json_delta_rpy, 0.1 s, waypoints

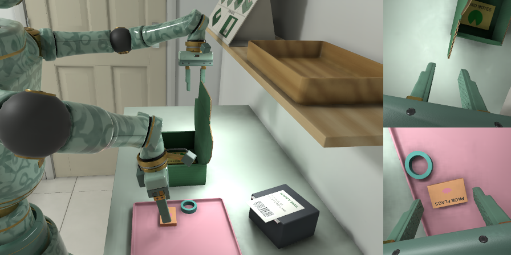R 510 -243 842, 21 -2 -98, -5 -100 1, 76. L 639 173 1005, 0 -20 -98, -100 0 0, 36. Base. Camera 467 -878 1366, 14 89 -43, 99 -14 3

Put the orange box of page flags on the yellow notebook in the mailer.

{"right": {"position": {"x": 2.8, "y": -0.7, "z": -20.2}, "rotation": {"roll": 0.0, "pitch": -0.2, "yaw": -0.6}, "grip": 0.63}, "left": {"position": {"x": -0.2, "y": 0.8, "z": 0.0}, "rotation": {"roll": 0.0, "pitch": -0.2, "yaw": 0.9}}, "base": {"forward": 0.0, "left": -0.1, "turn_left": 0.0}}
